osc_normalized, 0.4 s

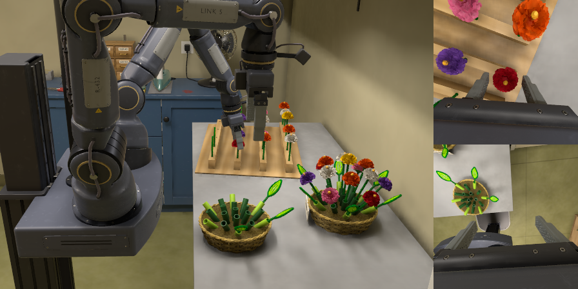R 390 -216 1204, 0 0 -100, 0 -100 0, 110. L 431 424 905, 20 2 -98, 12 -99 0, 62. Base. Camera 256 -1080 1512, 6 92 -38, 100 -6 2

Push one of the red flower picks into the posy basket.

[0.000, 0.000, 0.000, 0.000, 0.000, 0.000, -1.00, 0.015, 0.002, -0.078, 0.000, 0.000, 0.000, -0.12, 0.000, 0.000, 0.000]
